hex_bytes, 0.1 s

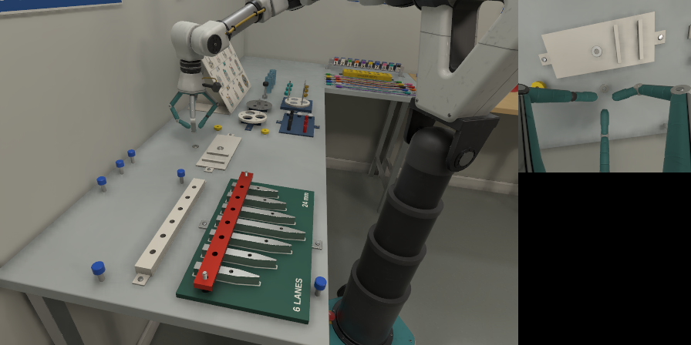R -180 430 879, 0 100 0, -77 0 -64, 29, tips 0 -21 168, 18 11 168, -18 10 167. Base. Camera 473, 4 54 84, 100 -7 0

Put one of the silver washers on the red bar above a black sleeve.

8047FC820800800800D50800800800800800800800800800800800800
